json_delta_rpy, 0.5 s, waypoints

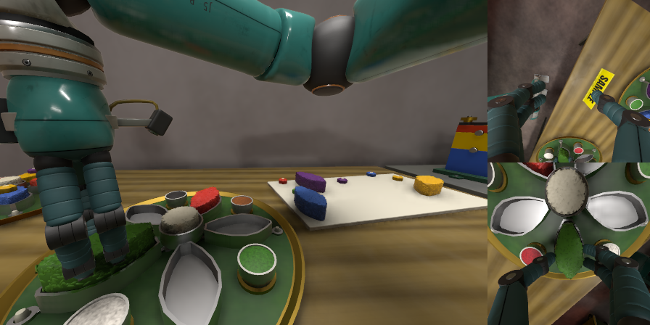R 365 81 55, 0 0 -100, -88 -48 0, 39, tips 0 -28 146, 12 28 147, -12 28 146. L 304 442 153, 0 1 -100, 99 17 0, 70, tips 0 44 145, 12 -43 146, -12 -43 147. Base. Camera 187 -25 169, 94 -26 -23, -26 -96 0

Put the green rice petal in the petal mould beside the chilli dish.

{"right": {"position": {"x": 0.0, "y": 0.1, "z": -11.7}, "rotation": {"roll": 0.1, "pitch": 0.1, "yaw": 0.3}, "grip": 0.20, "thumb": {"thumb_x": 0.0, "thumb_y": 5.8, "thumb_z": -1.0}, "index": {"index_x": 0.0, "index_y": -4.3, "index_z": -0.8}, "middle": {"middle_x": 0.0, "middle_y": -4.4, "middle_z": -0.7}}, "left": {"position": {"x": -0.5, "y": -0.3, "z": 0.0}, "rotation": {"roll": -0.2, "pitch": -0.8, "yaw": 0.0}, "thumb": {"thumb_x": 0.0, "thumb_y": -0.1, "thumb_z": -0.1}, "middle": {"middle_x": 0.0, "middle_y": -0.7, "middle_z": -0.1}}, "base": {"forward": 0.1, "left": 0.1, "turn_left": 0.0}}
